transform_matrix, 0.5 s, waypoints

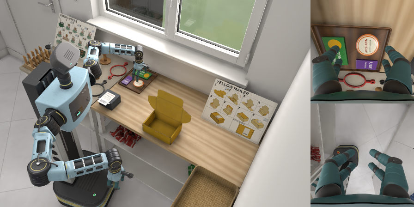R 455 -294 201, 0 0 -100, 1 -100 0, 32, tips 19 -24 131, 19 24 131, -19 23 131, -19 -24 131. L 224 623 102, 1 2 -100, -21 -98 -2, 102, tips 19 59 131, 19 -59 131, -19 -59 132, -19 59 131. Base. Camera 820 -883 1492, -20 66 -72, 95 32 3
right matrix: 1.000 0.013 0.000 0.455 0.013 -1.000 0.001 -0.294 0.000 -0.001 -1.000 0.201; gripper: 0.032; thumb: 0.019 -0.024 0.131; index: 0.019 0.024 0.131; middle: -0.019 0.023 0.131; ring: -0.019 -0.024 0.131
left matrix: 0.978 -0.208 0.008 0.224 -0.208 -0.978 0.023 0.623 0.003 -0.024 -1.000 0.102; gripper: 0.102; thumb: 0.019 0.059 0.131; index: 0.019 -0.059 0.131; middle: -0.019 -0.059 0.132; ring: -0.019 0.059 0.131
base: 0.000 0.000 0.000

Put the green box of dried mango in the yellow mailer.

right matrix: 1.000 0.022 0.003 0.455 0.022 -1.000 0.002 -0.294 0.003 -0.002 -1.000 0.201; middle: -0.019 0.024 0.131; ring: -0.019 -0.024 0.132
left matrix: 0.980 -0.201 0.012 0.208 -0.201 -0.979 0.029 0.730 0.006 -0.031 -1.000 0.070; thumb: 0.019 0.059 0.132; index: 0.019 -0.060 0.132; middle: -0.019 -0.059 0.131
